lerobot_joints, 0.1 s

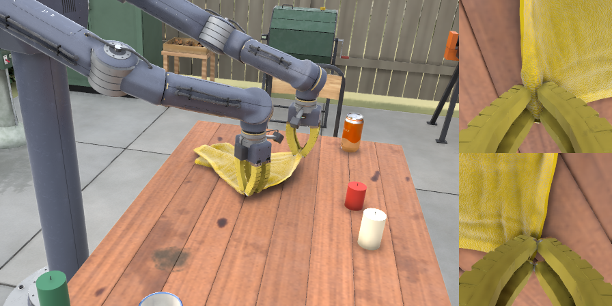R joints 66 -5 -82 35 -139 89 -48, 715 24 764, 1 1 -100, 88 -47 1, 0. L joints 63 17 -60 38 87 -96 -37, 766 278 784, 2 0 -100, -99 -14 -1, 2. Camera 1113 -926 1370, -40 81 -44, 89 46 4
{"right_j1.pos": 65.6, "right_j2.pos": -4.6, "right_j3.pos": -81.9, "right_j4.pos": 35.0, "right_j5.pos": -138.9, "right_j6.pos": 89.3, "right_j7.pos": -47.5, "right_grip.pos": 0, "left_j1.pos": 62.7, "left_j2.pos": 17.4, "left_j3.pos": -60.4, "left_j4.pos": 37.7, "left_j5.pos": 87.4, "left_j6.pos": -96.5, "left_j7.pos": -36.6, "left_grip.pos": 1}

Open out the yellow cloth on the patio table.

{"right_j1.pos": 65.0, "right_j2.pos": -5.0, "right_j3.pos": -81.7, "right_j4.pos": 33.4, "right_j5.pos": -138.7, "right_j6.pos": 88.2, "right_j7.pos": -47.6, "right_grip.pos": 32, "left_j1.pos": 62.7, "left_j2.pos": 17.5, "left_j3.pos": -60.5, "left_j4.pos": 37.8, "left_j5.pos": 87.4, "left_j6.pos": -96.5, "left_j7.pos": -36.5, "left_grip.pos": 1}
